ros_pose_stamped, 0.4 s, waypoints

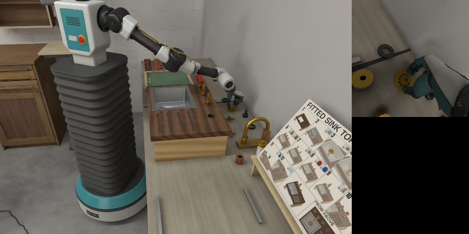R 307 -748 30, 0 1 -100, 87 -50 0, 35, tips 15 22 124, 23 72 125, 6 72 125, -10 40 66, -22 39 60. Base. Camera -1058 -935 786, 78 32 -54, 39 -92 1
pose: {position: {x: 0.3074, y: -0.7482, z: 0.0300}, orientation: {x: -0.865, y: -0.502, z: -0.001, w: 0.002}}
gripper: {position: 0.0350}
thumb: {thumb_x: 0.0152, thumb_y: 0.0218, thumb_z: 0.1241}
index: {index_x: 0.0233, index_y: 0.0719, index_z: 0.1251}
middle: {middle_x: 0.0065, middle_y: 0.0716, middle_z: 0.1252}
ring: {ring_x: -0.0095, ring_y: 0.0405, ring_z: 0.0663}
little: {little_x: -0.0217, little_y: 0.0389, little_z: 0.0596}
base: {forward: 0.0000, left: 0.0000, turn_left: 0.000}

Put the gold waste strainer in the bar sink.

pose: {position: {x: 0.3089, y: -0.7483, z: 0.0179}, orientation: {x: -0.865, y: -0.502, z: 0.000, w: 0.001}}
thumb: {thumb_x: 0.0154, thumb_y: 0.0218, thumb_z: 0.1238}
index: {index_x: 0.0233, index_y: 0.0721, index_z: 0.1251}
middle: {middle_x: 0.0065, middle_y: 0.0719, middle_z: 0.1250}
ring: {ring_x: -0.0096, ring_y: 0.0405, ring_z: 0.0656}
little: {little_x: -0.0215, little_y: 0.0389, little_z: 0.0597}
base: {forward: 0.0001, left: 0.0000, turn_left: 0.000}
